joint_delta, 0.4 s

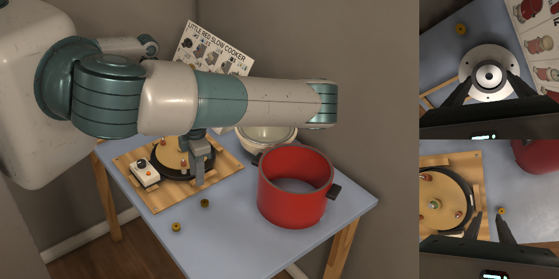R joints 69 29 -112 115 -122 71 -52, 432 -105 84, 0 0 -100, -54 -84 0, 40. L joints 49 28 -59 61 55 -79 78, 686 297 34, 0 0 -100, 79 -62 0, 100. Torso joints 885. Base. Camera -251 -665 961, 62 46 -64, 58 -81 -2

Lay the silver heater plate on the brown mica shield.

R495541438511450446373500 L500499500497501501498490 B500500500
